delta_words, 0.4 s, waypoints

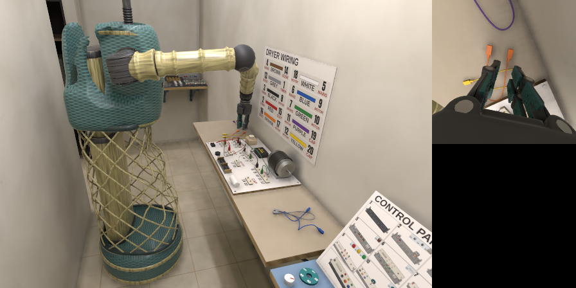R 195 677 1636, -4 100 -6, 83 0 -56, 26. Base. Camera 1589, 2 45 90, 100 -3 0

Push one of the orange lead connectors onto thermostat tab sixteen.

R right 1 down 7 tipaway 0 B500500500
